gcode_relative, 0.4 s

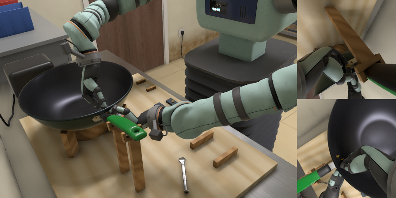R 577 -16 1017, 1 89 -46, 26 -45 -86, 0, tips 10 41 102, 17 37 103, 3 42 105. L 578 -3 1005, 50 -75 44, -8 46 88, 6, tips 14 -26 90, 15 -53 92, 6 -36 62. Base. Camera 832 484 1397, -52 -65 -56, -75 66 -7

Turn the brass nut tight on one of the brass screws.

T2 G91 G1 X-0.2 Y-0.1 Z-1.4 A0.0 B0.0 C0.0 S0.0
T2 M100 (thumb) 0.0 -2.0 1.0
T2 M100 (index) 1.3 7.4 0.2
